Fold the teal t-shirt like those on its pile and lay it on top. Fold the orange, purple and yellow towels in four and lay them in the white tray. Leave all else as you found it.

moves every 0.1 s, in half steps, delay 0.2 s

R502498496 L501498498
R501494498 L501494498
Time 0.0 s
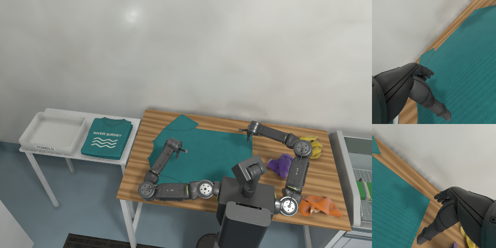C545 R613862583500600500522500598080t513490603i518589604m503590605r489590602l476588586e667809511 L501876559500600500478500402081t513510603i518411604m503410605r489410602l476412586e461857475

R501486498e497488501 L501484498e499486502
R501472498e499472502 L503470497e500470500
R502454496e499456502 L503454497e500454500
R502440496e500446500 L502440496e499444502
R502432496e498442499 L502432496e500442504
R501434498e498442499 L501434498e500442504
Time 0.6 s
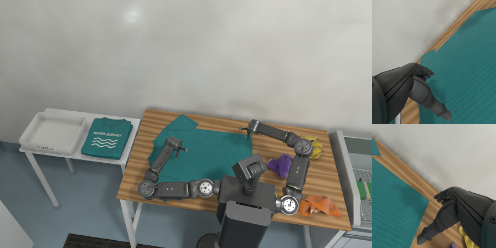C545 R613858583500600500522500598080t513490603i518589604m503590605r489590602l476588586e666806511 L501872559500600500478500402081t513510603i518411604m503410605r489410602l476412586e461853475

R501436498e498442499 L501436498e500442504
R503440499e497444501 L501440498e501442503
R503442497e499444502 L501440498e499442502
R502442496e499444502 L502442496e500442500
R502442496e499444502 L502442496e500442500
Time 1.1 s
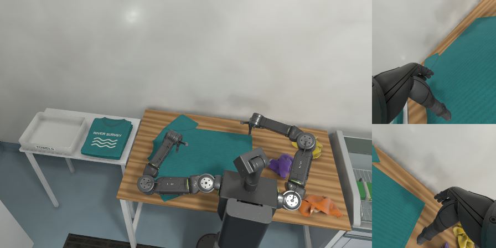C545 R613845583500600500522500598080t513490603i518589604m503590605r489590602l476588586e666794511 L501859559500600500478500402081t513510603i518411604m503410605r489410602l476412586e461842475

R502442496e497444501 L502442496e500442500
R501442498e497446501 L501442498e499444502
R501444498e497448501 L503444499e499444502
R501446498e499448502 L503446499e499446502
R503452497e499448502 L502452496e501446498
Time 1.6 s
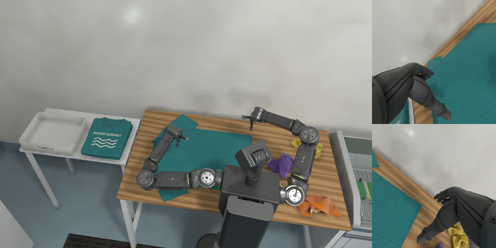C545 R613834583500600500522500598080t513490603i518589604m503590605r489590602l476588586e666782511 L501847559500600500478500402081t513510603i518411604m503410605r489410602l476412586e461830475

R503464497e500456504 L502462496e500452496
R502478496
hold
hold
hold
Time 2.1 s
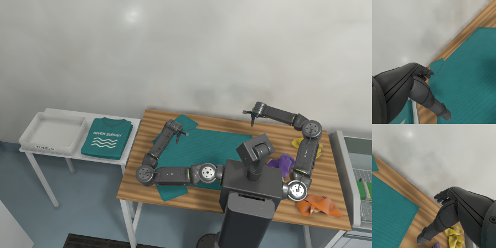C545 R613825583500600500522500598080t513490603i518589604m503590605r489590602l476588586e666772511 L501839559500600500478500402081t513510603i518411604m503410605r489410602l476412586e461820475

L477488503506488502500e503514499
L452482506508474506500
L431478510512464507500
L424478510514462508500
L422478511516460509500
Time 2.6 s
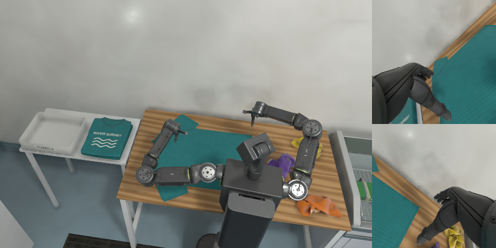C545 R613825583500600500522500598080t513490603i518589604m503590605r489590602l476588586e666772511 L497837560499600502486502401081t513510603i518411604m503410605r489410602l476412586e461821474

L424478512516460509500
L423476513516460509500
R503498497 L423476513514460508500
L423476513514460508500
L424478512513460510500e497492497
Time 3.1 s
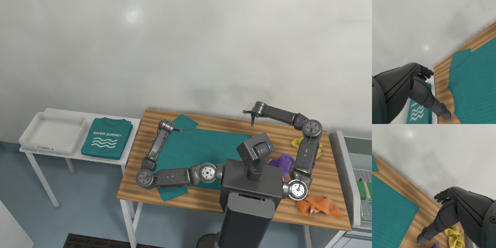C545 R613825583500600500522500598080t513490603i518589604m503590605r489590602l476588586e666772511 L480833563492599511513513402081t513510603i518411604m503410605r489410602l476412586e462824472

L424478512515460511500
L424478512515460511500
L423476513515460511500
L423478513514460508500
L423478513514460508500e497486512
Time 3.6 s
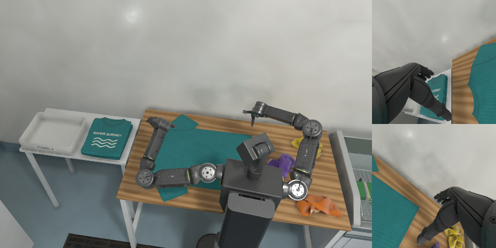C545 R613825583500600500522500598080t513490603i518589604m503590605r489590602l476588586e667772511 L464829566482597517539523411081t513510603i518411604m503410605r489410602l476412586e462823472

L423478513514460508500e496480514
L423476513515460511500e497474518
L427478513513462510500e497476518
L449482509510472506500
L474490504507486505500
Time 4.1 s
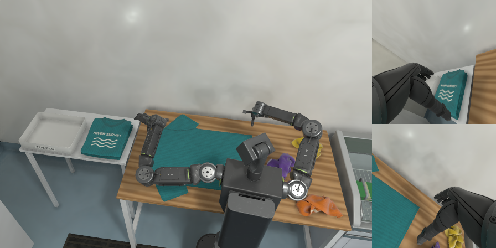C545 R613825583500600500522500598080t513490603i518589604m503590605r489590602l476588586e667772511 L447824570471594520561534428081t513510603i518411604m503410605r489410602l476412586e461820474

hold
hold
hold
L502498496
hold
L502496496
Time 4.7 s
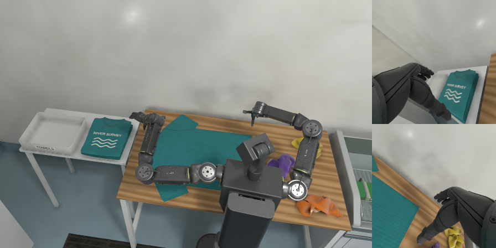C545 R613825583500600500522500598080t513490603i518589604m503590605r489590602l476588586e667772511 L442823571467592521566538435081t513510603i518411604m503410605r489410602l476412586e461818476

L502496494
hold
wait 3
B495502501
B486507502
B476512504
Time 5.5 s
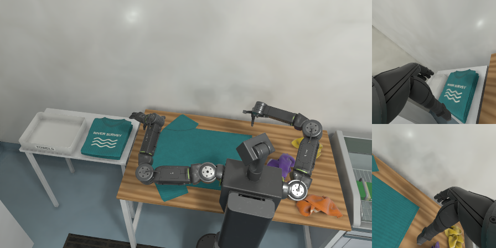C545 R613825583500600500522500598080t513490603i518589604m503590605r489590602l476588586e667772511 L442823571467592521566538435081t513510603i518411604m503410605r489410602l476412586e461818476

B467516506
B459520507
B452523508
B447525509
B444527510
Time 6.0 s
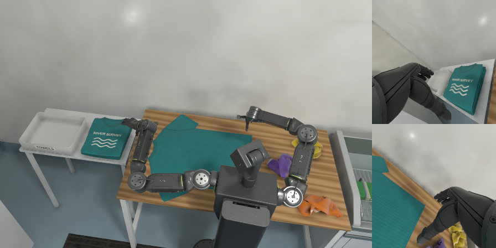C545 R601825571500600500520500598080t513490603i518589604m503590605r489590602l476588586e656772500 L430823555467592520567538436081t513510603i518411604m503410605r489410602l476412586e451819460

B441529510
B440530510
B442531510
B445529511
B449525509
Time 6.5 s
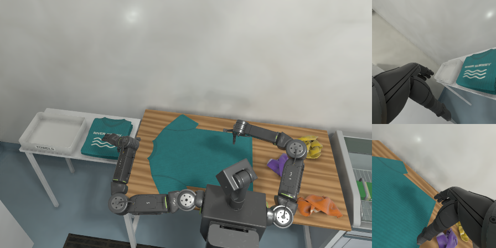C545 R579824544499600500517501599080t513490603i518589604m503590605r489590602l476588586e632772475 L409820523465592519568539438081t513510603i518411604m503410605r489410602l476412586e429819428

B454521508
B462517506
B470513505
B480509504
B489504502
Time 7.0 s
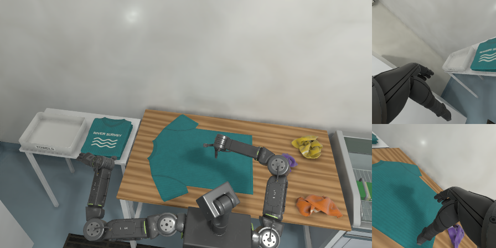C545 R553824521500600500513500599080t513490603i518589604m503590605r489590602l476588586e609772455 L384823493466592518571538441081t513510603i518411604m503410605r489410602l476412586e411819400

hold
hold
hold
hold
hold
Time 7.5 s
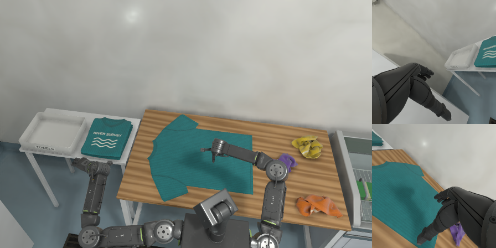C545 R549825516500600500513500599080t513490603i518589604m503590605r489590602l476588586e606772450 L380822487465592517571538441081t513510603i518411604m503410605r489410602l476412586e408819394

hold
hold
hold
hold
hold
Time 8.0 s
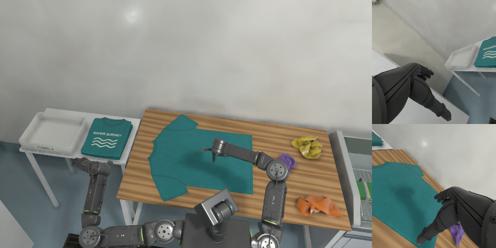C545 R549824515500600500513500599080t513490603i518589604m503590605r489590602l476588586e605772450 L380822487465592518571538441081t513510603i518411604m503410605r489410602l476412586e408819394

hold
hold
hold
R496500498 L496502498
R496490498e526490494 L496492498e498488504
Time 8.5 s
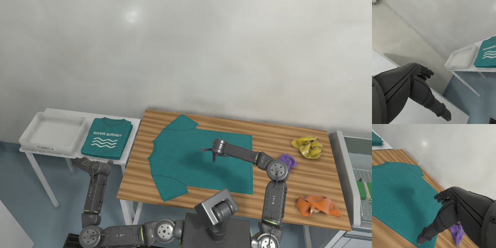C545 R550824515500600500513500599080t513490603i518589604m503590605r489590602l476588586e606772450 L381822487465592517571538441081t513510603i518411604m503410605r489410602l476412586e408819394

R496474498e526474494 L496476498e498470504
R496456498e526456494 L496458498e500452504
R498444499e527446492 L496446498e500442504
R498442499e527442492 L496444498e500438504
R498450499e526448494 L496452498e498442504
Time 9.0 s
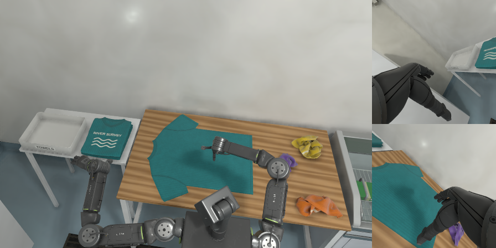C545 R550820515500600500513500599080t513490603i518589604m503590605r489590602l476588586e606769450 L381817487465592517571538441081t513510603i518411604m503410605r489410602l476412586e408815394

R496466498e526464494 L496470498e498460504
hold
hold
L496500500
hold
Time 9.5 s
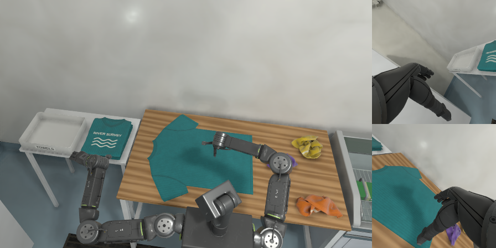C545 R550812515500600500513500599080t513490603i518589604m503590605r489590602l476588586e605759450 L381810486465592517571538441081t513510603i518411604m503410605r489410602l476412586e408806394

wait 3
L499506502
L502516505498502499500
L509528510497506497500e501506509
L515542515495510496500e501510513
L526554522494514493500e502518512
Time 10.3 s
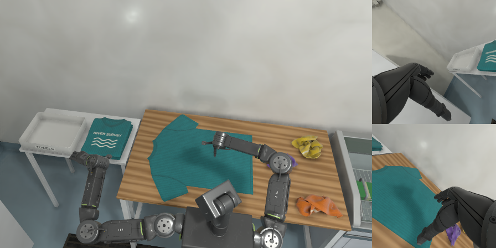C545 R550811515500600500513500599080t513490603i518589604m503590605r489590602l476588586e606759450 L381810487465592517571538441081t513510603i518411604m503410605r489410602l476412586e408806394

L534568527492516492500e502520516
L546580534490520492500e503524523
L559592540491524490500e505530524
L573598543489528489500e506534526
L587604545490532487500e508536532
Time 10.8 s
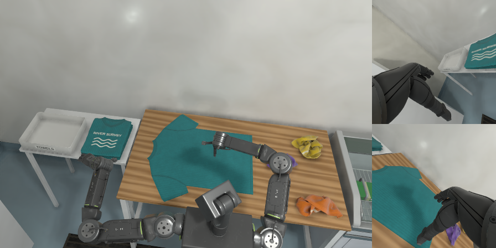C545 R550811515500600500513500599080t513490603i518589604m503590605r489590602l476588586e605759450 L388823492471594516566531432081t513510603i518411604m503410605r489410602l476412586e408810396

L602608547488536486500e509536536
L617608547489540485500e511534541
L631608544489544485500e512532544
L644604540491546485500e514530549
L653600533490548487500e514526554
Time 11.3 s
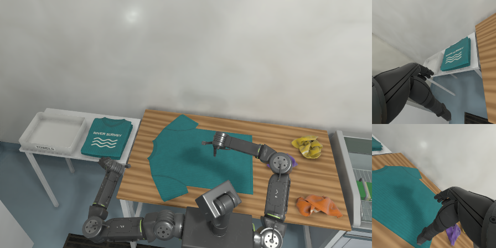C545 R550811515500600500513500599080t513490603i518589604m503590605r489590602l476588586e605759450 L409844502482598513550520416081t513510603i518411604m503410605r489410602l476412586e410818402

L659592525490550487500e516522556
L660586517490552487500e517516559
L657578507491552490500e517512559
L653570497493550491500e518510560
L644564486492548492500e519510558
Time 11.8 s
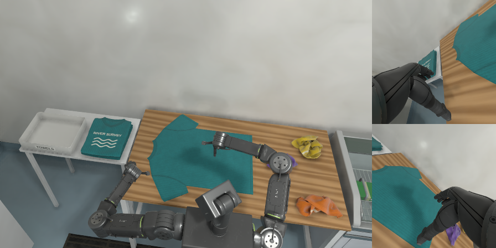C545 R550811515500600500513500599080t513490603i518589604m503590605r489590602l476588586e605759450 L438862508493599510524512404081t513510603i518411604m503410605r489410602l476412586e413824411

L632558479492546494500e520508556
L617552473492544494500e521508554
L601546471493540497500e519504549
L587540469493536497500e519504547
L571536469494532500500e519502543
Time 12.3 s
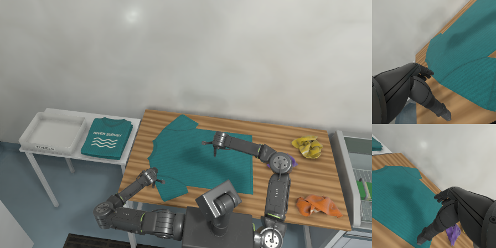C545 R550812515500600500513500599080t513490603i518589604m503590605r489590602l476588586e605759450 L469875506500600505488505401081t513510603i518411604m503410605r489410602l476412586e415823421

L558530470494528500500e517502537
L544526473496522500500e515502532
L531522478496518500500e514502530
L520516484e512506522
L511510489498508499500e510506517
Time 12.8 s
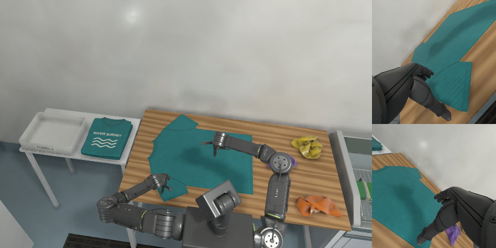C545 R550811515500600500513500599080t513490603i518589604m503590605r489590602l476588586e605759450 L483881500500600501468501405081t513510603i518411604m503410605r489410602l476412586e417822428

hold
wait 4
L496504498
L494506500
L491506501
hold
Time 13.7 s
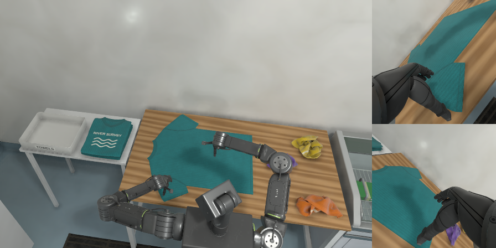C545 R550811515500600500513500599080t513490603i518589604m503590605r489590602l476588586e605759450 L485883498500600500464500407081t513510603i518411604m503410605r489410602l476412586e418821429

hold
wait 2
R496502498
R491506496496500505500
R482514490490502513500
R472522484483504525500e531512498
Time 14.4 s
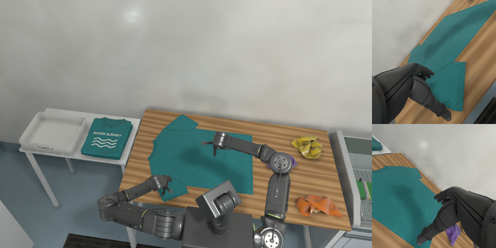C545 R550811515500600500513500599080t513490603i518589604m503590605r489590602l476588586e605759450 L485883499500600500464500407081t513510603i518411604m503410605r489410602l476412586e418821429

R459528474475506535500e533516499
R447532467466508546500e535520499
R433530459458512558500e538528503
R421522456451518571500e542534504
R410510456443524580500e541540506
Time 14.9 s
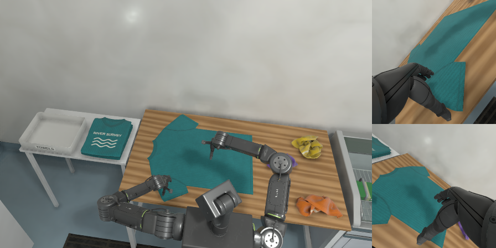C545 R543816511482597487514516598080t513490603i518589604m503590605r489590602l476588586e606761451 L485883499500600500464500407081t513510603i518411604m503410605r489410602l476412586e418821429

R406492461436532590500e543546507
R406472472429540598500e545552506 L498504499
R413450490422550604500e547558507
R428434516416558608500e550564506
R450422546409568609500e548566505
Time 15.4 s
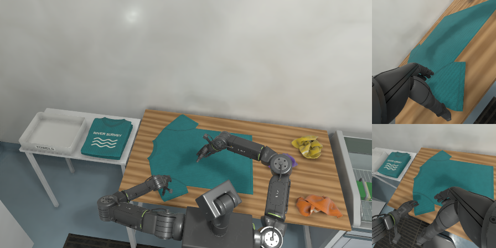C545 R525816502431561462508559580080t513490603i518589604m503590605r489590602l476588586e609769454 L485883499500600500464500407081t513510603i518411604m503410605r489410602l476412586e418821429

R478422578402578611500e549570503
R511434609395586608500e551570497
R546460634385590604500e550574495
R581498649379594599500e548576494
R608540651372596594500e547578491
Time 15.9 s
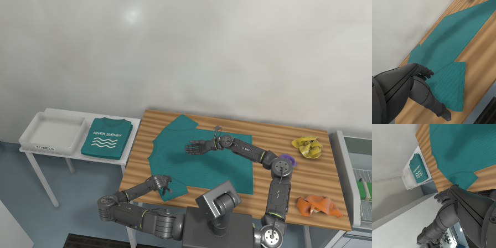C545 R514798512403475494475591532080t513490603i518589604m503590605r489590602l476588586e613780456 L485883499500600500464500407081t513510603i518411604m503410605r489410602l476412586e418821429

R626586639366594587500e547576487
R640630621364592582500e545578486
R655668597363594575500e545574480
R678702566361596563500e549576475
R709730529358600549500e557572467
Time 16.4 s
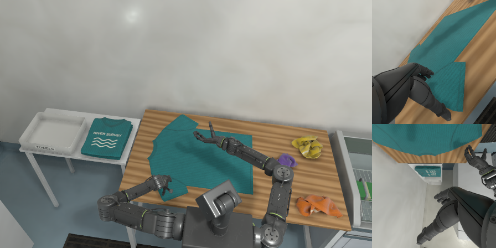C545 R537805545456461581425565490080t513490603i518589604m503590605r489590602l476588586e618794456 L485883499500600500464500407081t513510603i518411604m503410605r489410602l476412586e418821429

R728744482357594536500e563566459
R724734431360582529500e568558450
R694706388367564527500e565554447
R655670361378548532500e559556447
R616630351390534535500e551546450
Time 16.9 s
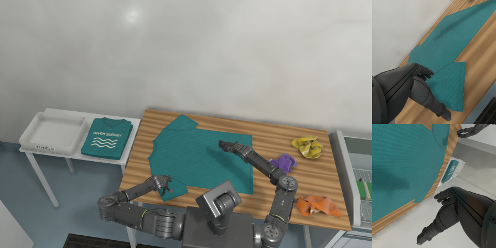C545 R581852551519548586405529505080t513490603i518589604m503590605r489590602l476588586e627808451 L485883499500600500464500407081t513510603i518411604m503410605r489410602l476412586e418821429

R586594356406522539500
R561562369421514539500
R542538390437510537500
R531522411452506532500
R519510434466504525500
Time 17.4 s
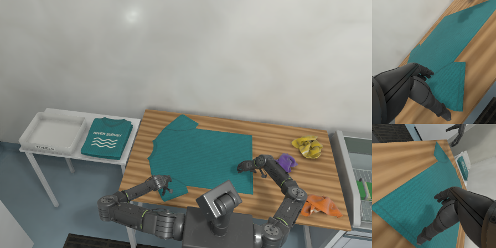C545 R606880522516596525402513513080t513490603i518589604m503590605r489590602l476588586e636817442 L485883499500600500464500407081t513510603i518411604m503410605r489410602l476412586e418821429

R511504457479502515500
R504502476488500508500
hold
hold
hold
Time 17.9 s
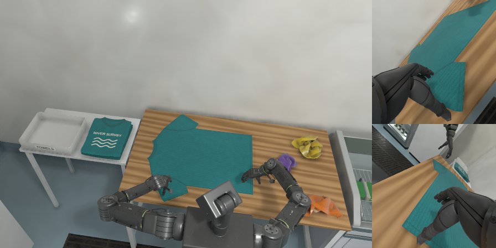C545 R610883509500600501401500514080t513490603i518589604m503590605r489590602l476588586e640820438 L485883499500600500464500407081t513510603i518411604m503410605r489410602l476412586e418821429

hold
R493516497t500505501i500495501m500494500r500494500l500496502 L498520499t500495501i500505501m500506500r500506500l500504502
R488534497t500511501i500489501m500489500r500489500l500492504 L497536501t500489501i500511501m500511500r500511500l500508504
R486548496i500488501m500488500r500488500l500492504 L498550504i500512501m500512500r500512500l500508504
R484552496t500506500i500495500m500495500r500495500l500494503 L498554504t500494500i500505500m500505500r500505500l500506503
R484552496499502497500t500505500i500496500m500495500r500495500l501496502 L500556504t500495500i500504500m500505500r500505500l501504502
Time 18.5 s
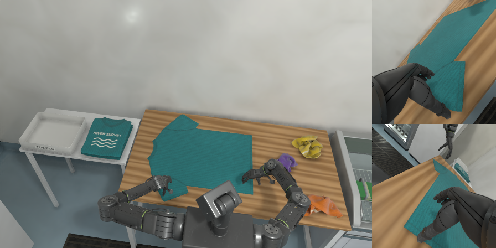C545 R610885508500600500401500514077t513494604i518584605m503585605r490585602l476584588e639821438 L485885499500600500464500407077t513506604i518416605m503416605r490415602l476416588e418822429

R484552496t500505501i500498500m500498500 L498558504t500495500m500502500
R484552496t500515500i500492500m500495500 L500556504t500485500i500508500m500505500
R487552495t500502500i500500499m500499500 L498554504t500498500i500501500m500501500
R489542495t500509499i500496500m500497500 L499544502t500502500m500501500
R493530495t500494500i500503500m500501500 L497534501
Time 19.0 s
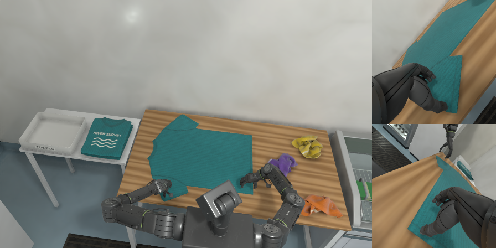C545 R608896508500600499401500514057t513505605i518575606m503576605r490576602l477577591e634826439 L485896500500600500464500407057t513494605i518426606m503424605r490424602l477423591e421828430

R495522496t500495500 L498526499
R497518497m500501500 L498522499
R495512496
hold
hold
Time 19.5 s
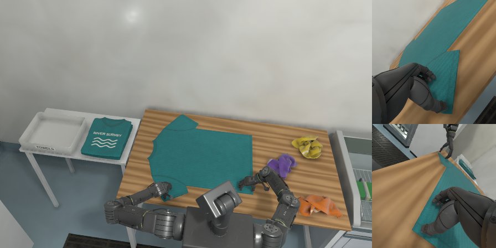C545 R607903508500600499401500515057t513505605i518575605m503575605r490575602l477577591e631830440 L485903500500600500464500407058t513496605i518425606m503425605r490424602l477423591e423831431

hold
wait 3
R496498494
hold
hold
hold
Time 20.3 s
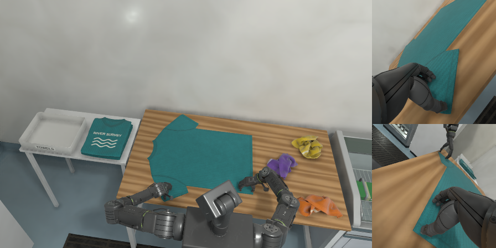C545 R606904508500600500401501515058t513504605i518575605m503575605r490575602l477577591e630830440 L485904500500600500464500407058t513496605i518425606m503425605r490424602l477423591e423832431

R495500496
hold
hold
R497504497 L496510498
R497510497 L496514498
L498514499
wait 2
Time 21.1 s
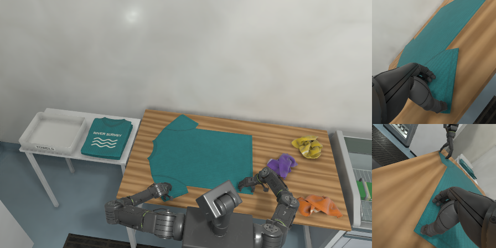C545 R606905508500600499401500515058t513504605i518575605m503575605r490575602l477577591e630831440 L485905500500600500464500407058t513496605i518425606m503425605r490424602l477423591e424832431

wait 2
R498502495 L496506498
R497504497 L496508498
R497504497 Lm500499500
L498508499
hold
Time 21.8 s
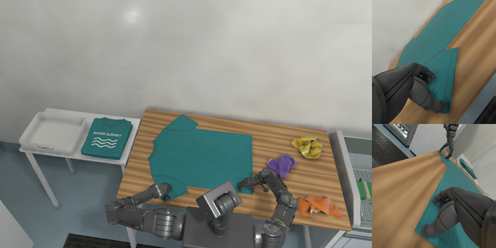C545 R606906508500600500401500515058t513504605i518575605m503575605r490575602l477577591e630831440 L485906500500600500464500407058t513496605i518425606m503425605r490424602l477423591e424833431

hold
R497504497
R497506497t500499499 L496510498
hold
hold
Lt500501500
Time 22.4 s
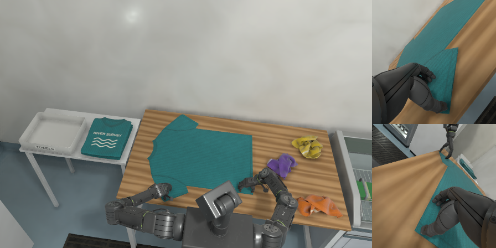C545 R606906508500600500401500515059t513504604i518575605m503575605r490575602l477577591e629832440 L485906500500600501464501407059t513496605i517425605m503425605r490424602l477423591e424833431

Lm500499501
Rt500500501
Rm500499501
R497504497500500500500t500506501i500495500m500495501r500495500l500495501 L496510498500500500500t500495500i500504500m500505500r500505500l500505501
R497504497501500503500t500505500 L496510498503500499500
Rt500504500m500495500r500495500l500495500 Li500504500r500505500l500505500
Rt500504500i500495500m500495500r500495500l500496500 Lt500495500i500505500m500505500r500505500l500504500
R497504497499500502500t500505500i500495500m500495500r500495500l500496500 Lm500505500r500505500l500504500
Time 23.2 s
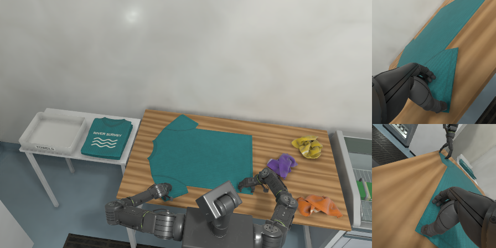C545 R606906508499600500401499515055t512505605i518572605m503574605r490572602l477573592e629832440 L486906500500600501464501407056t512496604i517427605m503427605r490428602l477427592e424833431

Ri500495500m500495500r500495500l500495500 Lt501495500i500505500m500505500r500505500l500505500
Ri500495500m500495500r500495500l500495500 Lt501494500i500505500m500505500r500505500l500505500
Rt500505500i500495500m500495500r500495500l500496500 Li500505500m500505500r500505500l500504500
Rt500505500i500495500m500495500r500495500l500495500 Lt501494500i500505500m500505500r500505500l500505500
Rt501505500i500494500m500495500r500495500l500495500 Lt500494500i500505500m500505500r500505500l500505500
